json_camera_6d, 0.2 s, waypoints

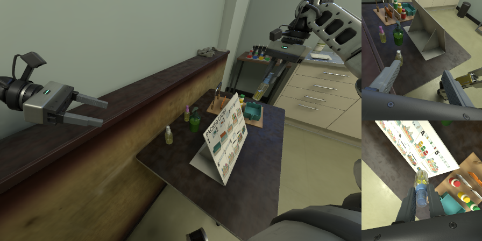R 347 -165 476, -17 77 61, -48 -61 63, 20. L -227 -22 339, 82 23 53, 28 64 -71, 75. Base. Head -19 41. Camera 527, 0 -75 -66
{"right": {"position": [0.347, -0.165, 0.476], "rotation": [-0.863, 0.186, -0.469, -0.476, -0.610, 0.634], "gripper": 0.020}, "left": {"position": [-0.227, -0.022, 0.339], "rotation": [0.505, -0.731, -0.458, 0.283, 0.642, -0.712], "gripper": 0.075}, "base": [0.000, 0.000, 0.000], "head": [-0.332, 0.721]}

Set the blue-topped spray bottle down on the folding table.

{"right": {"position": [0.377, -0.138, 0.501], "rotation": [-0.857, 0.237, -0.458, -0.500, -0.596, 0.628], "gripper": 0.000}, "left": {"position": [-0.182, -0.030, 0.358], "rotation": [0.509, -0.728, -0.458, 0.308, 0.651, -0.694], "gripper": 0.075}, "base": [0.000, 0.000, 0.000], "head": [-0.332, 0.720]}
